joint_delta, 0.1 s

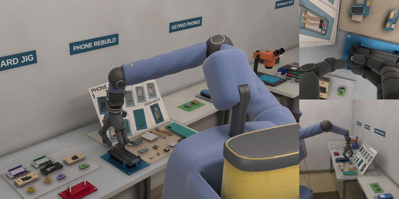R joints 113 7 -112 92 -65 20 -35, 770 147 40, 3 8 -100, -86 -51 -7, 12, tips 0 -18 158, 15 17 160, -15 17 160. Torso joints 464. Base. Camera -699 555 935, 85 -34 -40, -37 -93 1

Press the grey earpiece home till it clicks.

R477517516483524531478501t500500500i500499500m500500500 B500500500
